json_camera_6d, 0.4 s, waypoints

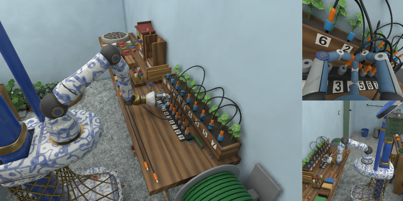R 116 -13 1107, 100 -3 6, 7 59 -80, 7, tips 0 -12 131, 8 8 132, -3 10 131. Base. Camera 750, -3 -79 -61
{"arm": {"position": [0.116, -0.013, 1.107], "rotation": [0.007, -0.806, -0.592, 0.069, 0.592, -0.803], "gripper": 0.007, "thumb": [0.000, -0.012, 0.131], "index": [0.008, 0.008, 0.132], "middle": [-0.003, 0.010, 0.131]}, "base": [0.000, 0.000, 0.000]}

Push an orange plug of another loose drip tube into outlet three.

{"arm": {"position": [0.117, -0.005, 1.114], "rotation": [0.000, -0.781, -0.625, 0.070, 0.623, -0.779], "gripper": 0.007, "thumb": [0.000, 0.006, 0.119], "index": [-0.012, -0.007, 0.111], "middle": [0.013, -0.007, 0.111]}, "base": [0.000, 0.000, 0.000]}
